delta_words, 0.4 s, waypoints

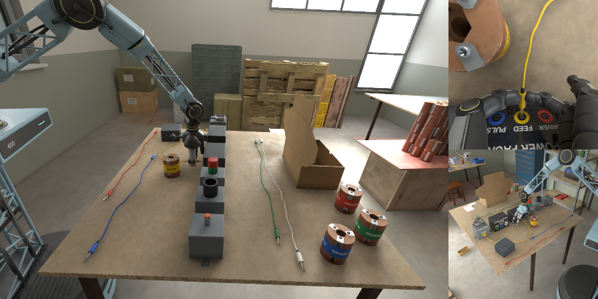R -125 543 903, 0 100 9, 1 -9 100, 5, tips 0 -17 157, 30 94 176, 0 12 159, -30 95 176. Base. Camera 1360, 2 46 89, 100 -4 0

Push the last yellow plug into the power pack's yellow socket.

R right 10 ccw 1 tipright 1 close 5t500519488i500500500m500470479r500500500 B500500500
